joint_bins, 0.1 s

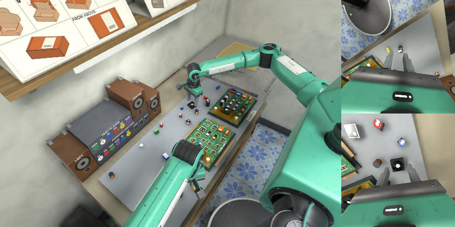R joints 88 42 -98 87 -91 80 -31, 657 -262 57, 0 0 -100, 97 -25 0, 52. L joints 96 59 -90 142 -84 91 -138, 362 217 168, 0 0 -100, 66 75 0, 29. Torso joints 646. Base. Camera 199 467 867, 45 -52 -73, -78 -62 -4

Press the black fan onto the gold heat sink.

126 128 127 128 127 126 129 120 128 128 128 128 128 128 128 66 128 128 128 128
